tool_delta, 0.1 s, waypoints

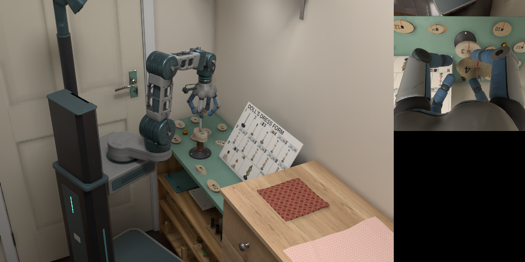R 38 1057 1981, -1 100 3, 32 -3 95, 59, tips 0 -31 154, 46 0 157, 0 46 157, -26 0 152. Base. Camera 1300, 0 50 86, 100 0 0

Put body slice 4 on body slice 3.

R498499542496505501486t500500500i481500495m500481495r500500500 B500500500
